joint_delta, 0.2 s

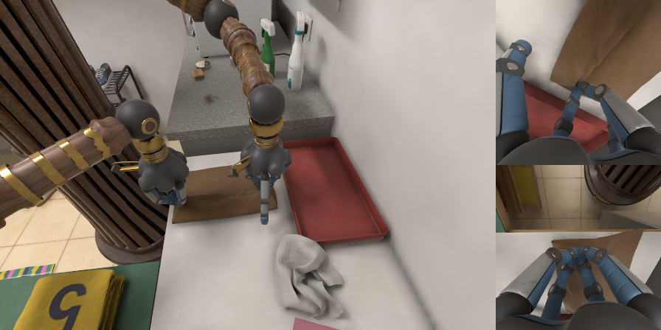R joints 58 59 -113 122 52 -89 1, 481 -161 867, 0 0 -100, 34 94 0, 0, tips 0 -10 180, 10 -2 180, 1 8 183, -12 -4 181. L joints 14 60 -86 72 60 -85 74, 716 -37 866, 0 1 -100, -97 -26 0, 0, tips 0 12 182, 116 0 177, 0 -5 182, -116 0 177. Torso joints 450. Base. Camera 834 -444 1419, -26 62 -74, 94 33 -5

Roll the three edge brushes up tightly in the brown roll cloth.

R499497496496496503500500t500524485i467501476m499462475r536504474 L502497499499498502498500t500471481i500500500m500535476r500500500 B500500500
